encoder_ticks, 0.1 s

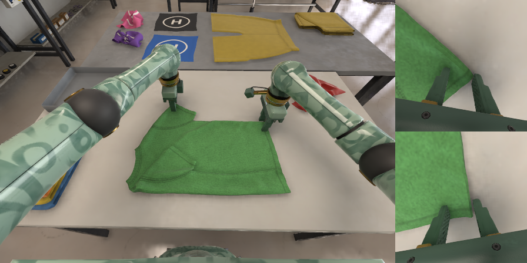R joints 58 31 -48 80 95 -122 -14, 557 -246 19, 1 0 -100, 100 -1 1, 38. L joints 79 -4 -59 24 81 -96 -36, 657 96 18, 7 0 -100, 100 0 7, 36. Torso joints 289. Base. Head 0 54. Camera 159 0 515, 59 0 -81, 0 -100 0
2711,2400,1502,2962,3125,658,1886,38,2949,2001,1373,2323,2966,956,1641,36,289,0,0,2048,2047,2662

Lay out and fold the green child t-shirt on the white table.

2708,2397,1503,2955,3115,665,1876,38,2951,1992,1371,2300,2961,971,1626,36,289,0,0,2048,2047,2662
